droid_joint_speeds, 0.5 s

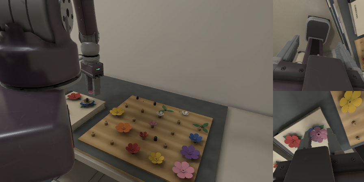R joints 21 43 29 86 -1 22 50, 435 -336 115, -1 0 -100, -94 -34 1, 42. L joints -29 18 12 119 0 30 29, 349 29 276, 0 0 -100, 0 -100 0, 94. Torso joints 843. Base. Camera -285 -218 469, 82 -36 -44, -39 -92 4

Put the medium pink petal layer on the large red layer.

[-0.35, 0.32, -0.18, -0.40, 0.00, 0.26, 0.64, 0.56, 0.00, 0.00, 0.00, 0.00, 0.00, 0.00, 0.00, 0.00, 0.000, 0.000, 0.000, 0.000]
